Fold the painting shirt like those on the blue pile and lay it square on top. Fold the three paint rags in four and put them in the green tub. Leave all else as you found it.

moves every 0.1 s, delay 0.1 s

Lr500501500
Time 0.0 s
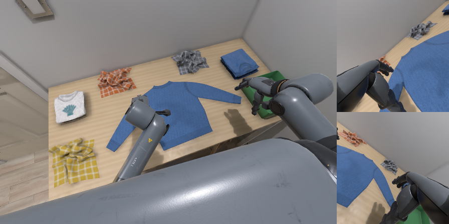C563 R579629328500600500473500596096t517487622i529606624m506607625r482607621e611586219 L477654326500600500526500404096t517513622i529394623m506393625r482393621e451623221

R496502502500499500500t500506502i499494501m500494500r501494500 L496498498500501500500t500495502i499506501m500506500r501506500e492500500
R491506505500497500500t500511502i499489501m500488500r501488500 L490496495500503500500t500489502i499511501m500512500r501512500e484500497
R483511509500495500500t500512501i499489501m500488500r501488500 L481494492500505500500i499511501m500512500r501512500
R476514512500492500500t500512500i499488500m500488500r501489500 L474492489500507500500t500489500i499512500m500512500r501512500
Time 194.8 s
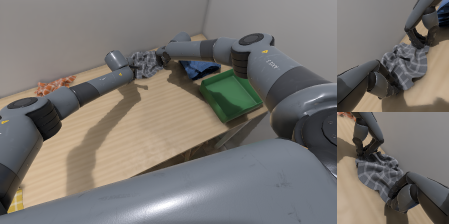C563 R493665404500600500427500568001t517537624i524555625m506554625r487550621e555573325 L454663390500600500504500400000t515462624i524449625m506449625r487452621e423584286

Rt500506499i499494499m500494499
R501505499t500506499i499494498m500498499
Rt501511497i499494498m500495498
Rt502521492i499490496m500493496
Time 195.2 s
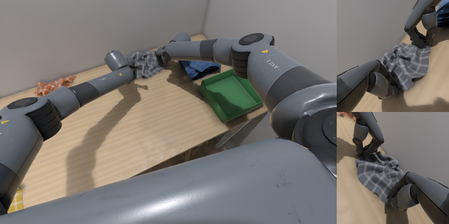C563 R493665404500600500427500568000t517539624i524550624m506552625r487547621e555573325 L454663390500600500504500400000t515462624i524449625m506449625r487452621e423584286

Rt503529486i499485493m500490495
R501504500t503528486m500491495
Rt504525488i499484493
hold
R500504500
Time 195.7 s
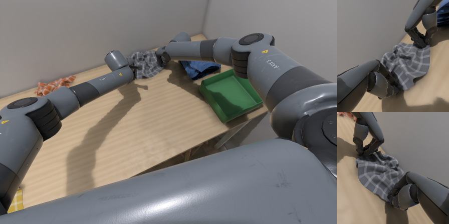C563 R493665404500600500427501568000t516545622i524551625m506548624r487547621e555573325 L454663390500600500504500400000t515462624i524449625m506449625r487452621e423584286

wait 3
R500505500
hold
hold
R501500498 L499500498
R501495496500499500500 L498495496
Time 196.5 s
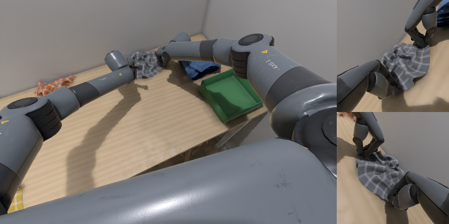C563 R493665404500600500427501568000t516544622i524551625m506548624r487547621e556572325 L454663390500600500504500400000t515462624i524449625m506449625r487452621e423584286

R500488495 L497488493
R500481492 L497481490
R501476489 L497477486
R501475487 L497475484499500500500
